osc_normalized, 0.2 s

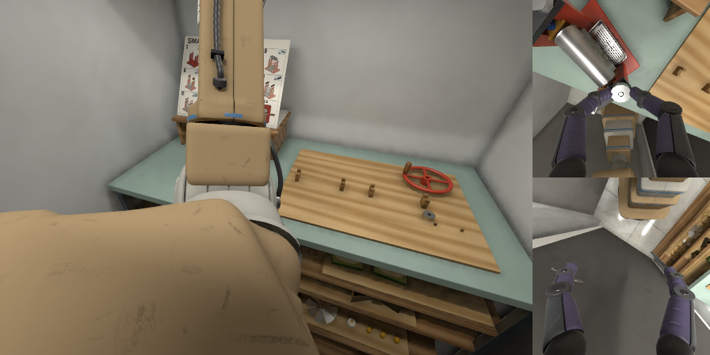R 347 -215 298, 0 0 -100, 0 100 0, 126, tips 0 -74 146, 0 74 147. L 65 721 207, 0 1 -100, 100 -2 0, 22, tips 0 19 146, 0 -20 146. Base. Head 80 36. Camera 45 89 479, 14 79 -59, 99 -17 0

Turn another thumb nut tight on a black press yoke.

[0.000, 0.000, 0.000, 0.000, 0.000, 0.000, -1.00, 0.000, 0.000, 0.000, 0.000, 0.000, 0.000, 0.000, 0.000, 0.000, 0.002, 0.005, -0.634, 0.88, 0.000, 0.036, 0.013, 0.000, -0.048, 0.021, 0.000, 0.000, 0.000, 0.000, 0.000]
